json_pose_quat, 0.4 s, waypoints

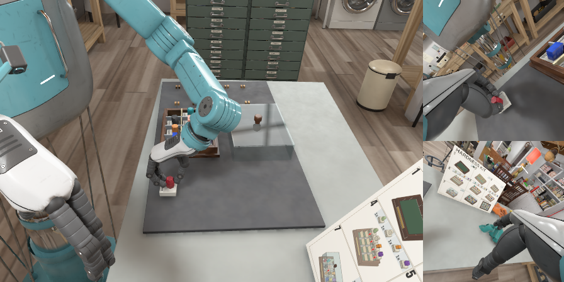R 484 -190 294, 0 0 -100, 100 0 0, 96, tips 15 -12 123, 21 106 124, 4 106 125. L 374 125 53, 0 0 -100, 84 54 0, 16, tips 15 -32 124, 21 -63 125, 4 -63 126. Base. Camera 721 -289 584, -40 68 -62, 85 52 2
{"right": {"position": [0.484, -0.190, 0.294], "rotation": [0.000, -0.707, -0.707, 0.000], "gripper": 0.096, "thumb": [0.015, -0.012, 0.123], "index": [0.021, 0.106, 0.124], "middle": [0.004, 0.106, 0.125]}, "left": {"position": [0.374, 0.125, 0.053], "rotation": [0.000, 0.479, 0.878, 0.001], "gripper": 0.016, "thumb": [0.015, -0.032, 0.124], "index": [0.021, -0.063, 0.125], "middle": [0.004, -0.063, 0.126]}, "base": [0.000, 0.000, 0.000]}

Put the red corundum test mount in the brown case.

{"right": {"position": [0.484, -0.190, 0.295]}, "left": {"position": [0.355, 0.154, 0.105], "gripper": 0.000, "thumb": [0.016, -0.039, 0.123], "index": [0.021, -0.059, 0.124], "middle": [0.005, -0.061, 0.125]}}
